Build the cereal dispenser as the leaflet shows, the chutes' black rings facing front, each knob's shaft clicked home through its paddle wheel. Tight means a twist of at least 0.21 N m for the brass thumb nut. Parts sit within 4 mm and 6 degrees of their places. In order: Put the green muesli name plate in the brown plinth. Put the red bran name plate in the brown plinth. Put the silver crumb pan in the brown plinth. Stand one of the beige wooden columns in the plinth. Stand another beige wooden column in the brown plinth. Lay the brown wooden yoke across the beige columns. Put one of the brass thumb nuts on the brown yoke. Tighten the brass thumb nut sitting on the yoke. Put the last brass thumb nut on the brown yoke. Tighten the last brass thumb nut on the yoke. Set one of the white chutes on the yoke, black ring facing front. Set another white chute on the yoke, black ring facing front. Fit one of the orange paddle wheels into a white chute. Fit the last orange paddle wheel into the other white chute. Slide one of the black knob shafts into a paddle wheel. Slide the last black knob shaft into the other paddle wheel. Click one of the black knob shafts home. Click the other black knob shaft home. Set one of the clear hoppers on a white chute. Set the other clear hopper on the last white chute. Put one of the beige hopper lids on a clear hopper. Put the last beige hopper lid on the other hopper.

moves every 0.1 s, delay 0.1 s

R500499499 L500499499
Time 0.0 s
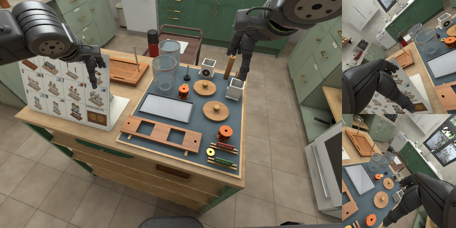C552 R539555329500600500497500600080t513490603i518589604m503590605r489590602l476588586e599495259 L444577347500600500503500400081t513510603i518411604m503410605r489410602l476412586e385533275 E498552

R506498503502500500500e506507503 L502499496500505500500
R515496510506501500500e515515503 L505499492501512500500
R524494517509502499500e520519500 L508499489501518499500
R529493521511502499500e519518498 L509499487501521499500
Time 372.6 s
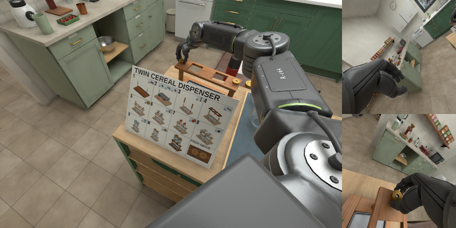C552 R515613421500600500449500586021t514522604i521556605m505555605r492536547l482535543e559553335 L360545295490593536500536407016t513475605i520447605m505446606r492466555l482467550e378538189 E467552

R499498497501522500500t506541477i495475489m500481490
R498498497501523500500i492476489
R498497497500523500500i490477489
R499497497500523500500t511541477i494476489
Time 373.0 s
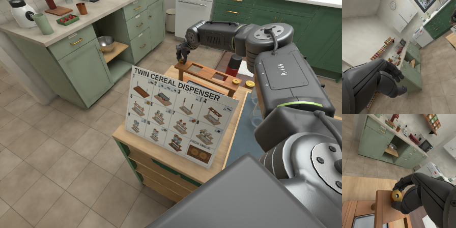C552 R515613421500600500472500596021t508522604i521555605m510556605r492536547l482535543e558549335 L360545295490593536500536407016t513475605i520447605m505446606r492466555l482467550e377538189 E467552

R499497497500522500500t514541476i497477489
R500497497500522499500
R499497497500522499500
R498497497500523500500i501476490
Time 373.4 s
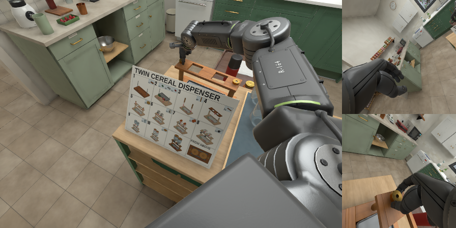C552 R515613421500600500496500600022t515522604i516557605m507555604r492536547l482535543e555547336 L360545295490593536500536407016t513475605i520447605m505446606r492466555l482467550e378538189 E467552

R497497497500523500500
R497497498500523500500t503541476
R497497498501523499500
R497497498501523499500t501541477
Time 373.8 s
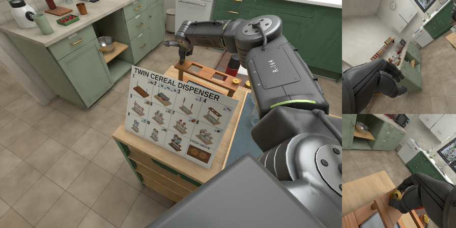C552 R515613421500600500521501598021t518522604i516557605m507554604r492536547l482535543e550547337 L360545295490593536500536407016t513475605i520447605m505446606r492466555l482467550e377538189 E467552

R497497498500522499500
R497497498500522500500
R497498498500522500500
R497498498500523500500
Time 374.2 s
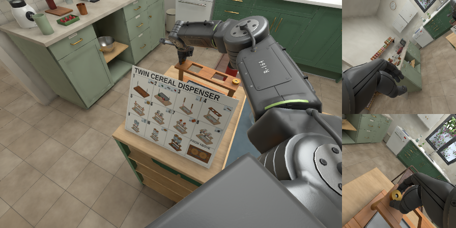C552 R515613421500600500544500590021t515521604i516557605m507555604r492536547l482535543e543548338 L360545295490593536500536407016t513475605i520447605m505446606r492466555l482467550e378538189 E467552

R498498499500523500500
R498497499500522500500
R498498498500516500500
hold
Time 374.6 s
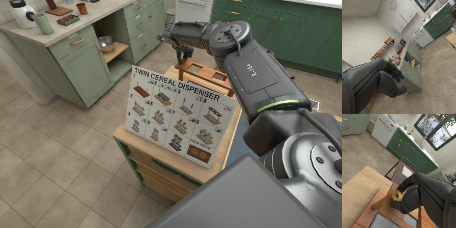C552 R515613421500600500565500576022t513521604i516556605m507555604r492536547l482535543e535552338 L360545295490593536500536407016t513475605i520447605m505446606r492466555l482467550e378538190 E467552

Rt505542477
hold
hold
hold
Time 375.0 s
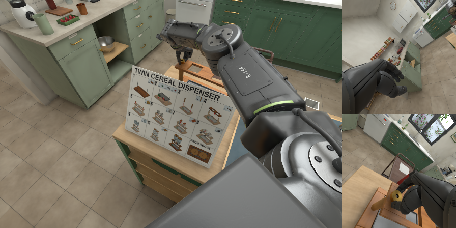C552 R515613421500600500569500573022t511522604i516557605m507555604r492536547l482535543e533552337 L360545295490593536500536407016t513475605i520447605m505446606r492466555l482467550e378538189 E467552

R500499498
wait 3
Rt503528489i501483494m498488495
Rt500505499i501497499m500498499
Rt500499500i499501500m501501500
Rt500499500i499501500m501501500
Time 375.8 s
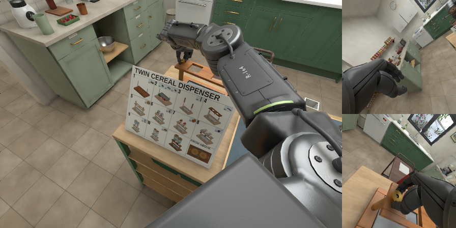C552 R515613421500600500569500573024t511520604i517557605m506556605r492536547l482535543e534552337 L360545295490593536500536407016t513475605i520447605m505446606r492466555l482467550e378538189 E467552

Rt500499500i499502500m501501500
Rt500498500i499502500m501502500
Rt501493500i500507500m500507500r500500501l500499502
Rt501493500i501507500m499508500r500497503
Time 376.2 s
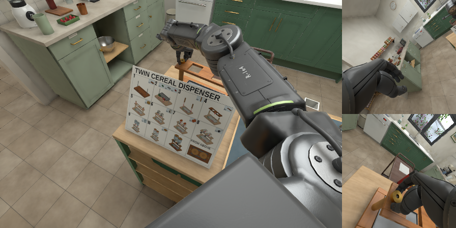C552 R515613421500600500569500573029t511518604i517560605m507559605r492536547l482535543e534552337 L360545295490593536500536407016t513475605i520447605m505446606r492466555l482467550e378538189 E467552

Rt501496500i501504500m499505500r500499505l501498504
Ri501501500r500499503l500499503
Ri502500500r500500502l500500503
Rr500500502l500500502
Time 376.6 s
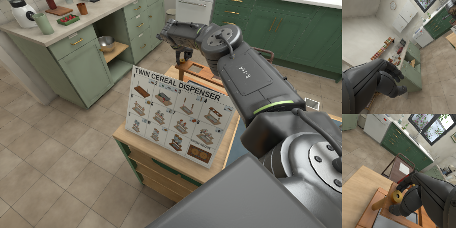C552 R515613421500600500568500573041t512512604i518566606m506565605r492534552l482534547e534552337 L360545295490593536500536407016t513475605i520447605m505446606r492466555l482467550e378538189 E467552

hold
Rr500500502l500500501
Rr500500502
hold
Rl501499501
hold
hold
R502500498
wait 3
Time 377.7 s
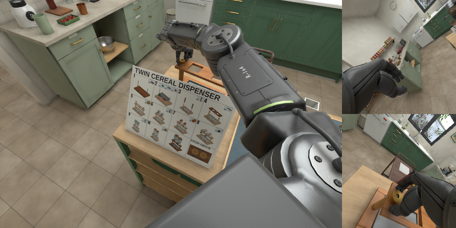C552 R515614421500600500568500573041t512512604i519566606m506565605r492534555l482533550e534552337 L360545295490593536500536407016t513475605i520447605m505446606r492466555l482467550e378538189 E467552

R501489499
R500481500
R500481499
R500488499500497499500
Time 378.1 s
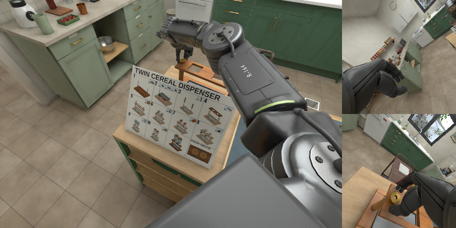C552 R515610421500600500568500573041t512512604i519566606m506565605r492534555l482533550e534551337 L360545295490593536500536407016t513475605i520447605m505446606r492466555l482467550e378538189 E467552

R501494499500482500500
R501498499500464500500
R502499498500450500500e554486499
R502499497500443501500
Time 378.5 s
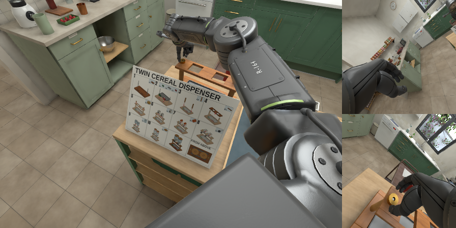C552 R515609422501600500544500590041t512512604i519566606m506565605r492534555l482533550e545547337 L361545295490593536500536407016t513475605i520447605m505446606r492466555l482467550e378538189 E467552

R501499497500441501500
R501499497500440501500
R500499498501440501500
R501498500502440501500
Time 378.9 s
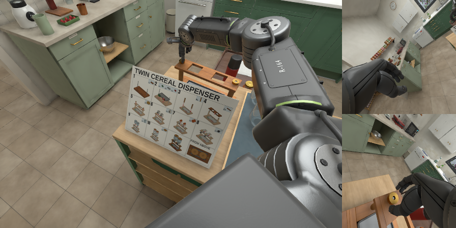C552 R514609421501600498480502598041t512512604i519566606m506565605r492534555l482533550e558548336 L360545295490593536500536407016t513475605i520447605m505446606r492466555l482467550e378539189 E467552

R502498501502440501500
R502498501501443501500
R501500499501458502500
R500503497501475503500
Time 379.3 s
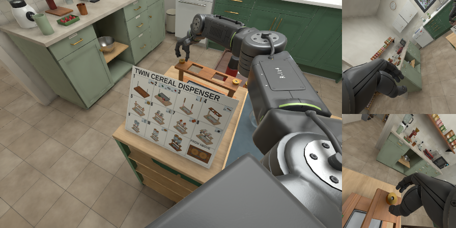C552 R515609422502600499428502570041t512512604i519566606m506565605r492534555l482533550e553556337 L360545295490593536500536407016t513475605i520447605m505446606r492466555l482467550e378539189 E467552

R500506497
R501508497
R501510497
R501511497
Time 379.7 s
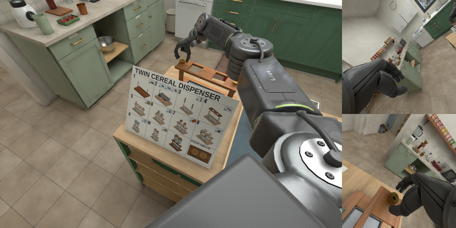C552 R515611422500600500422500562041t512512604i519566606m506565605r492534555l482533550e550558337 L360545295490593536500536407016t513475605i520447605m505446606r492466555l482467550e378539189 E467552

R500508498
hold
hold
hold
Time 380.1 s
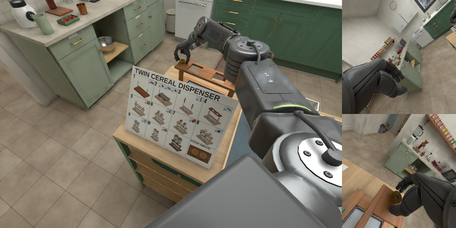C552 R514613422500600500422500562041t512512604i519566606m506565605r492534555l482533550e549559337 L360545295490593536500536407016t513475605i520447605m505446606r492466555l482467550e378539189 E467552

hold
Rt500505500i500495500m500495500
hold
Rt500505500i500495500m500495500
Rt500504500i500494500m500495500
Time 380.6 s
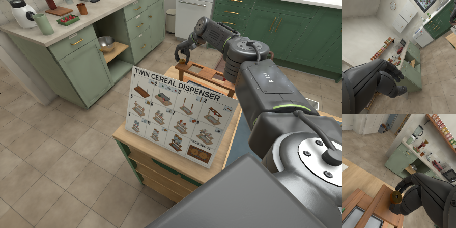C552 R515613422500600500422500562031t512517604i519561606m506561605r492534555l482533550e549560337 L360545295490593536500536407016t513475605i520447605m505446606r492466555l482467550e378539189 E467552

Rt500504500i500494500m500496500
Rt500504500i500494500m500495500
Rt500499500i500499499m500495500
Rt501508498i500494498m499497499
Rt503526491i498486495m499490495r500500498l500500498
Rt505540481i497479492m499482491
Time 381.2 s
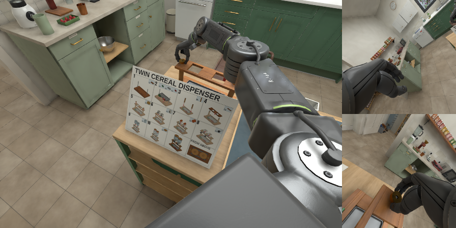C552 R515613422500600500422500562024t512519604i520556605m505556605r492534555l482533550e549559337 L360545295490593536500536407016t513475605i520447605m505446606r492466555l482467550e378539189 E467552

Rt506543478i497477491m499481490r500500497
Ri497476490m499480490l501500498
Rr500500498
Rt507541477r500500498l501500498
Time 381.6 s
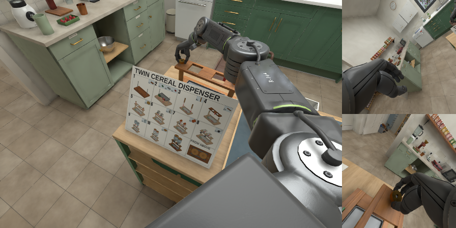C552 R515613422500600500422500562019t511522604i525554605m502553604r492534552l483533547e548560337 L360545295490593536500536407016t513475605i520447605m505446606r492466555l482467550e378539189 E467552

Rr500500498l500500498
hold
Rt508541477i492478490r500500498l500500498
R500499498500503500500
R501498498500510499500
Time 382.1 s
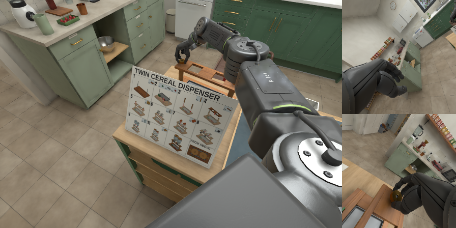C552 R514613422500600500422500562020t512522604i519556605m502553604r492533549l482533544e549560337 L360545295490593536500536407016t513475605i520447605m505446606r492466555l482467550e378539189 E467552

R501499499500517499500i499474489r499501499l500501499
R501499498501521500500e524488499
R500499498501522501500t502541477
R499499497501522501500
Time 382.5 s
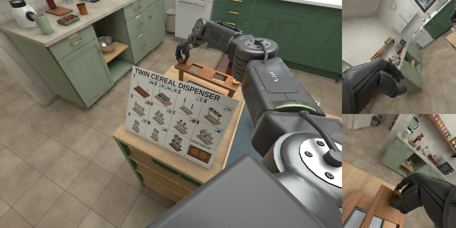C552 R515613422501600500434500575019t516522604i522556605m502551604r491534548l482534543e556556336 L360545295490593536500536407016t513475605i520447605m505446606r492466555l482467550e378539189 E467552

R499499497500523501500t502541477i494474488r500501499l500501500
R499499498500523500500
R500499499500523500500
R500499499500523500500
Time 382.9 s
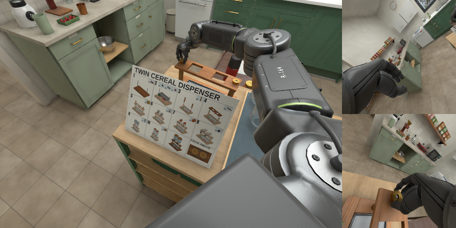C552 R515613421500600500455500589020t511522604i520556605m501553604r491535547l482535543e559552336 L360544295490593536500536407016t513475605i520447605m505446606r492466555l482467550e378538190 E467552

R501499499500523500500
R501499499501523500500
R501499499501524500500
R501499499500524500500e486491502
